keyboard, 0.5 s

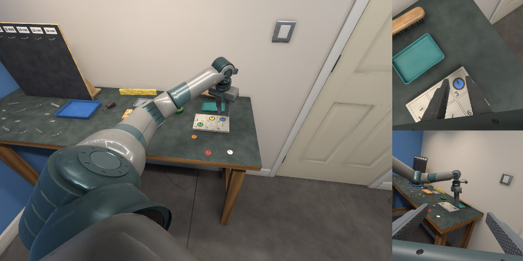R 462 337 201, -57 7 82, 81 -10 57, 128. L 139 533 715, 15 97 22, 83 0 -55, 36. Camera 593, 0 68 74, 100 0 0

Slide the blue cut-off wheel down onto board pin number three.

L> a50 r56 s35 z81
